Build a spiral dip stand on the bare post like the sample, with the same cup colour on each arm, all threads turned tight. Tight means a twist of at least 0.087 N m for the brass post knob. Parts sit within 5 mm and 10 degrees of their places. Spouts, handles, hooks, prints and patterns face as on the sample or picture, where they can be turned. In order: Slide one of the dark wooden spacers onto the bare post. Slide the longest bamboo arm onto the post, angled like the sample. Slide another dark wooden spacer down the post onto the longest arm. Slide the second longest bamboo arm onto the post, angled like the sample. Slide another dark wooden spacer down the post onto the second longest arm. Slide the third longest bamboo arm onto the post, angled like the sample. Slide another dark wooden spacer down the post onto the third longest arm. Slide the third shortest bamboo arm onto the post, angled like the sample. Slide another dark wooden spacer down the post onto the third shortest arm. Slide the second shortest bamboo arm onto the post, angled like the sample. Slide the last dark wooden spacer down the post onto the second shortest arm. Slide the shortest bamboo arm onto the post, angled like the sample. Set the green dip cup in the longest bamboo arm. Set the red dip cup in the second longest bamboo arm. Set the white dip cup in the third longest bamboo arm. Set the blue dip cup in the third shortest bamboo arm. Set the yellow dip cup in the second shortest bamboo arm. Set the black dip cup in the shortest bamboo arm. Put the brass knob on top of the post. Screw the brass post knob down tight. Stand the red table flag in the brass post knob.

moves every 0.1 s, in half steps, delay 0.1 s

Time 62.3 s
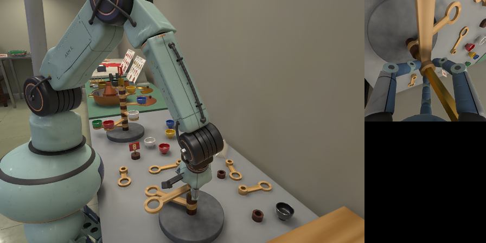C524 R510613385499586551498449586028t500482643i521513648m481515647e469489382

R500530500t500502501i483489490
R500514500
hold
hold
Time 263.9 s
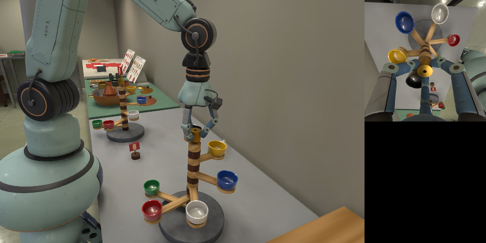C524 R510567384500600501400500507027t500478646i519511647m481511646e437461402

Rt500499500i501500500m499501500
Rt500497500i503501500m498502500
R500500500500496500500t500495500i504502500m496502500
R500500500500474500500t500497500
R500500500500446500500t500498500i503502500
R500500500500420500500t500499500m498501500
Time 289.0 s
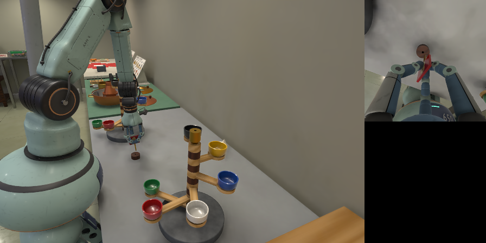C524 R447622473504600499541498409003t500488646i507505646m493505646e438477453

R543418435499560496500i491492494m509492494
R548424431501570499500
R548432431503576500500
R548434431504578502500
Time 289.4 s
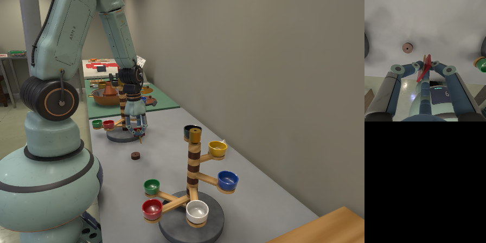C524 R456605459506600498497498400003t500488646i507504646m493504646e433465433

R549434429504578502500
R551434425504578504500
R552432424504576504500
R552432424504572504500
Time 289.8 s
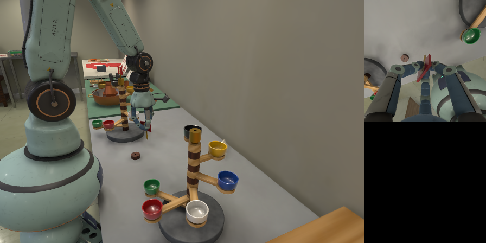C524 R466591444502600500443501418003t500488646i507504646m493504646e424458416

R552430421504566504500
R552430421503558503500i491491494m509491494
R553432422501550501500
R552432424500546503500
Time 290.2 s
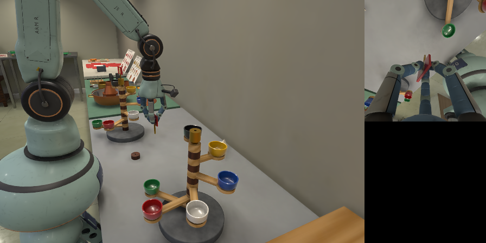C524 R476576428500600503412502452003t500488646i507504646m493504646e415456408

R553430422500540503500
R555430424500536503500
R556430423500530503500
R558434424498524504500
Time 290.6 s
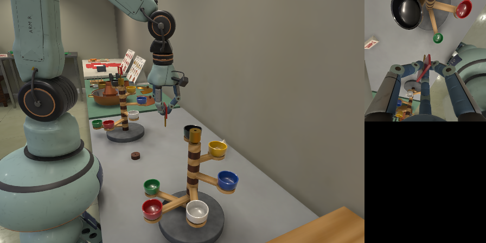C524 R488560412499600505402500480003t500488646i507504646m493504646e412456408

R562438426499520501500
R565446429499516499500
R560456435499510499500i492492494m508491494
R551468446499506499500
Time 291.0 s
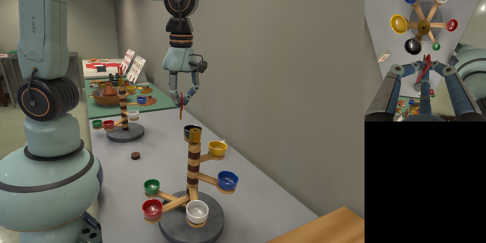C524 R500548396499600506400499493003t500488646i507504646m493504646e419457407

R537480463499504499500
R522488479
R510494490
hold
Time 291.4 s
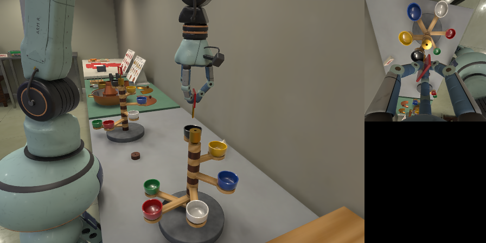C524 R508543389500600505400500496003t500488646i507504646m493504646e426458405

hold
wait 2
R501500499500502500500
R502502493
R502504490i493492494m507491494
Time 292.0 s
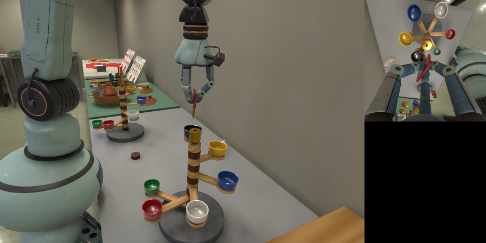C524 R508543389500600505400500496003t500488646i507504646m493504646e427458405

R502506490
R502506490
R503506492
R503506492
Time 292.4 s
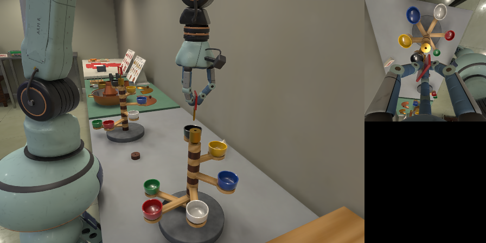C524 R508544387500600505400500497003t500487646i507503646m493503646e428458404

R503508492501502499500
R502508493
R502508493t500511494i494492495
R502510493
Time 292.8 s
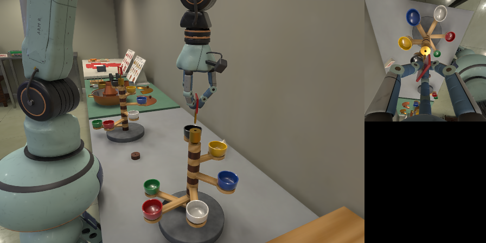C524 R509546385500600506400500498003t500487646i507503646m493503646e429458404

R502510493
R500510494
R500510497
R500512500
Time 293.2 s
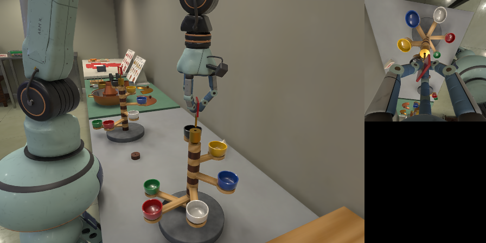C524 R509548384500600506400501498003t500487646i507503646m493503646e430459403

R500512500m506491495
R500510500
R500510500
R500512500
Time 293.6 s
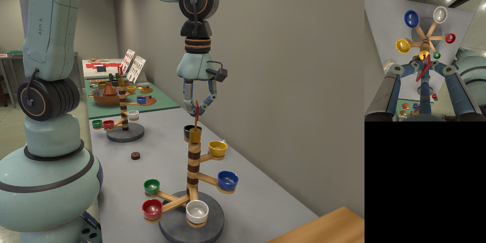C524 R509551384500600506400500498003t500487646i507503646m493503646e431459403

R500498500
R500498500
hold
hold
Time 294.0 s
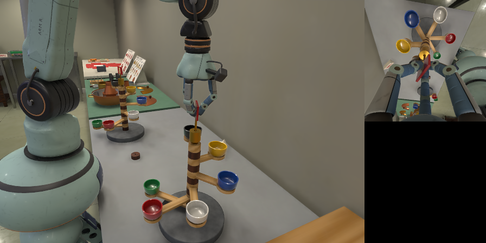C524 R509551384500600506400501498003t500487646i507503646m493503646e431459403

hold
hold
R500502500
R501506501
R501510501
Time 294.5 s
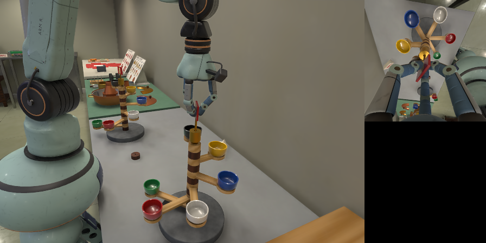C524 R509551384500600506400501498003t500487646i507503646m493503646e431459403

R500500500
hold
hold
hold
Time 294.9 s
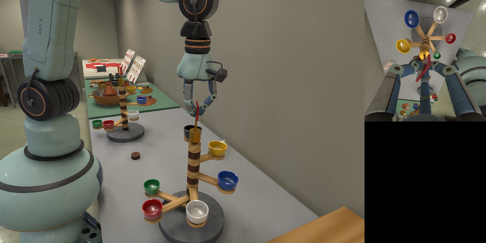C524 R509551384500600506400501498003t500487646i507503646m493503646e431459403

hold
hold
R501488501
R501476504
R497470514500498500500
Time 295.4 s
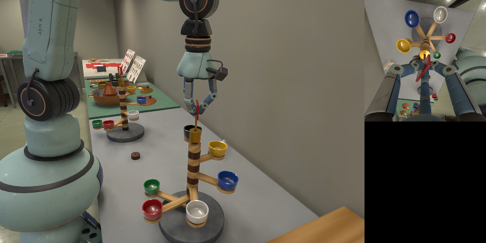C524 R509549384500600506400501498003t500487646i507503646m493503646e430459403

R494472525499496501500
R494480525
R495488518
R498494510t501512494i494493496
